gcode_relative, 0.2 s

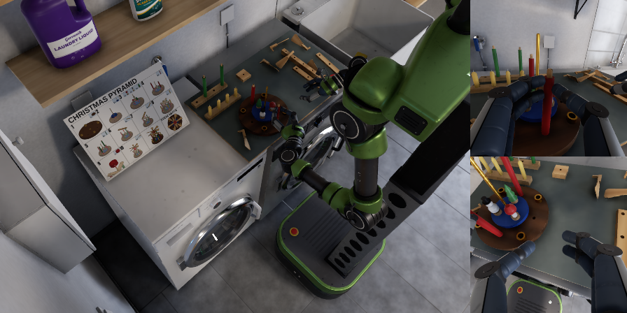R 427 -88 973, 66 25 -71, 36 -93 0, 39, tips 0 -28 145, 12 27 147, -12 27 147. L 434 64 975, 94 -34 2, -34 -94 -2, 8, tips 0 13 145, 12 -13 146, -12 -12 146. Base. Camera -115 857 2198, 36 -36 -86, -69 -72 1

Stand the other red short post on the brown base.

T1 G91 G1 X13.8 Y11.8 Z-0.1 A0.0 B0.0 C1.5 S39.4
T2 G91 G1 X-1.4 Y1.5 Z-0.5 A0.0 B0.0 C0.0 S0.0
T2 M100 (thumb) 0.0 10.8 4.8
T2 M100 (index) 0.0 -7.3 3.4
T2 M100 (middle) 0.0 -9.6 4.8
